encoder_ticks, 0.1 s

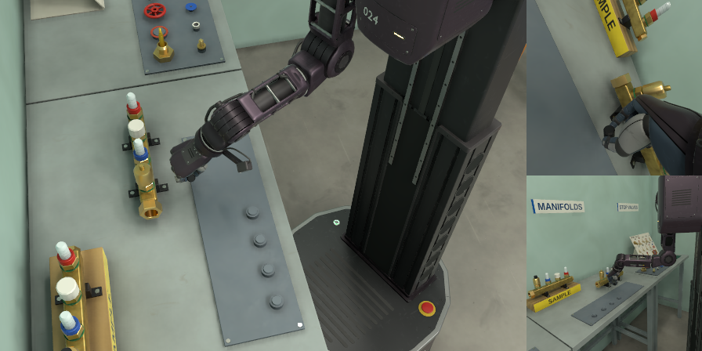R joints -6 2 -5 101 -25 -70 15, 391 -214 42, -17 -30 -94, 97 -24 -10, 5, tips 13 27 104, 13 53 105, 6 37 55, -8 35 49, -18 35 44. Torso joints 849. Base. Camera 786 499 1123, -38 -46 -80, -77 63 0
1977,2073,1992,3197,1759,1249,2223,5,13,27,104,13,53,105,6,37,55,-8,35,49,-18,35,44,849,0,0,2048

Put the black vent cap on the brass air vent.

1919,2160,2004,3268,1959,1297,2289,0,14,34,102,13,47,103,6,38,53,-8,36,47,-18,35,43,849,0,0,2048
